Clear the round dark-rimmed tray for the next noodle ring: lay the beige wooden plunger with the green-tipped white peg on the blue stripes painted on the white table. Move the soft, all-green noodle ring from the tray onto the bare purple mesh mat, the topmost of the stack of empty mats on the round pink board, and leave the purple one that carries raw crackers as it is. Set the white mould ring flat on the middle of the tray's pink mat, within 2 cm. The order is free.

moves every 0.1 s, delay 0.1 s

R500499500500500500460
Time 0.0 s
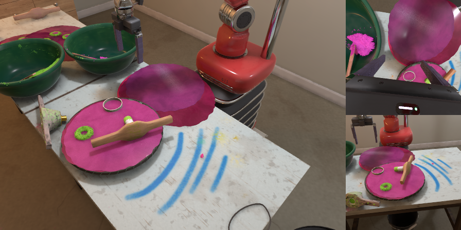C545 R456648487499600500570501429128

R502500491499501499460
R506501477498503499460
R510502461497506498500
R512502451496507497500
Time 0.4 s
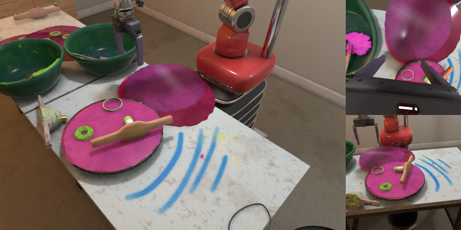C545 R458648481500600498568499427128

R513502445495508497460
R514503444495508497460
R514503444495508497460
R514503444495508496500
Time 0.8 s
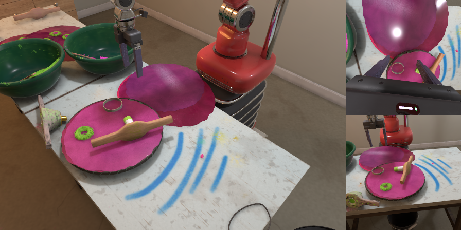C545 R464650456504600492558491419088

R514503444495508497500
R513504444495508497500
R513505444495508497500
R513507445495508496500
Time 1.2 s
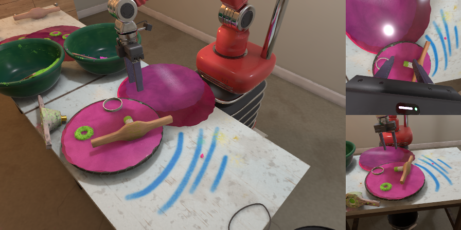C545 R468652436507599486550485415066

R513510448495507497500
R512515453495507497500
R509517464496505498500
R506519478
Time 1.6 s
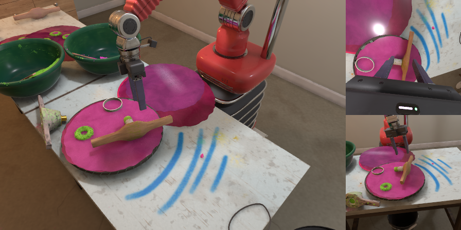C545 R473657415510598480540478411066

R503515490
R502509496
R500503498
hold
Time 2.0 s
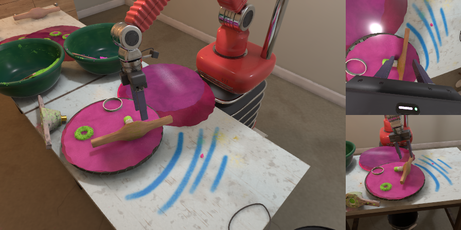C545 R475663411510597479539477411066

hold
R500498501
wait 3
R501498501
hold
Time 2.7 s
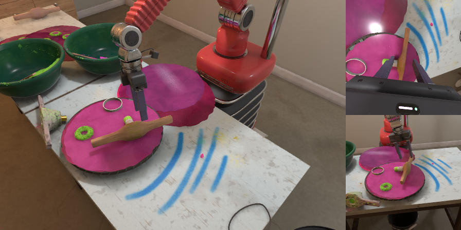C545 R474663411510597479539476411066

hold
R500498500
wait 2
R502513498500500500490
R503527496500499500500
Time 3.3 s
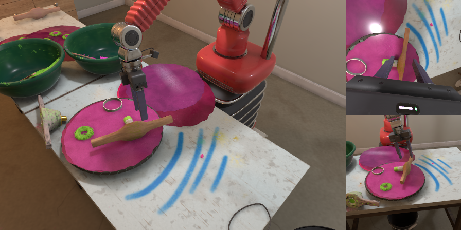C545 R475662411510597478539476411066

R505536495
R504532494499499501500
R503526495
R502518496
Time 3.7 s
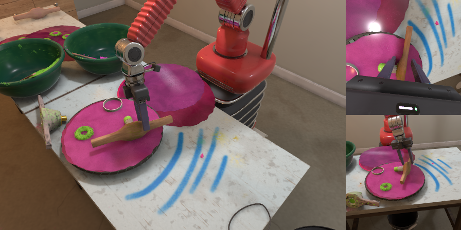C545 R476676409510597478541476412056

R502509498500500500500
R501502499
hold
R500499500500500500460
R500499500500500500460
R500499500500500500460
hold
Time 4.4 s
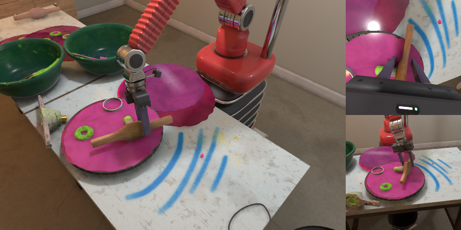C545 R476680408510597478541476412056

hold
R500498501500500500460
R500498501500500500460
hold
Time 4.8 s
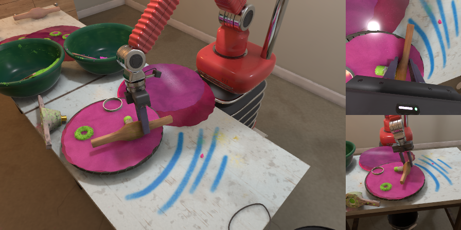C545 R476680408510597478541476412032

hold
hold
R501497499
R503488498
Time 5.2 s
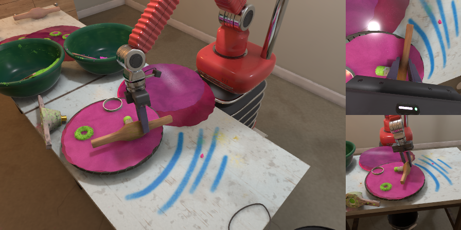C545 R476680408510597479541476412026

R505478497
R506470496
R506471497
R503480498
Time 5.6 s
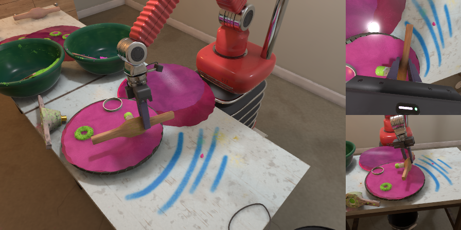C545 R478672407510597478541476412026

hold
hold
hold
R513498493500497500500
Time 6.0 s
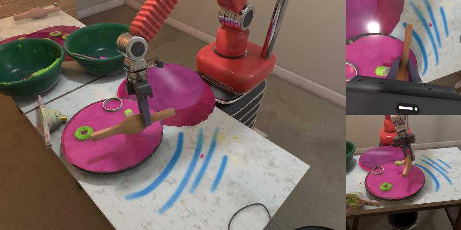C545 R479669406510597478541476412026

R526498484500494500500
R539498476500492501500
R543499474499491501500
R547498472499490500500
